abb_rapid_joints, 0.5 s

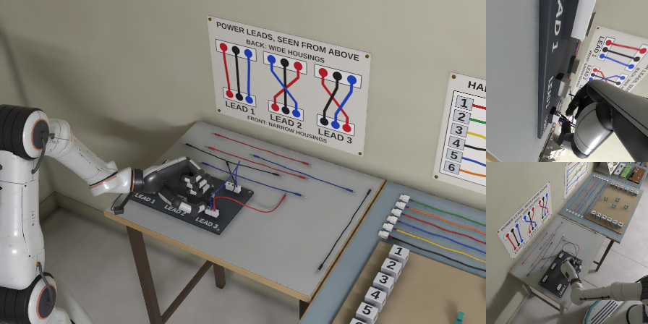R joints -36 20 129 -124 74 52, 598 74 837, 35 -86 -36, 93 38 0, 3, tips 24 49 155, 25 85 157, 9 61 103, -14 58 90, -31 56 81. Torso joints 380. Base. Camera -66 -1007 2030, 45 62 -64, 78 -62 -6
MoveAbsJ [-36.0,20.3,129.1,-124.0,74.0,51.6], vmax, fine, tool0;
g_MoveTo 2.6;
Set_thumb [23.6,49.4,154.7];
Set_index [25.3,85.0,156.9];
Set_middle [9.0,61.5,103.0];
Set_ring [-14.4,58.3,90.1];
Set_little [-30.5,55.7,80.6];
Set_torso [379.6];
Set_base [0.0,0.0,0.0];

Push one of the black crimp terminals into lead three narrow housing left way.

MoveAbsJ [-35.7,19.4,128.8,-122.6,72.5,50.6], vmax, fine, tool0;
g_MoveTo 1.9;
Set_thumb [23.8,49.5,154.8];
Set_index [25.4,84.4,156.8];
Set_middle [8.8,61.6,104.8];
Set_ring [-14.4,57.6,93.1];
Set_little [-30.1,55.7,84.3];
Set_base [0.0,0.1,0.0];
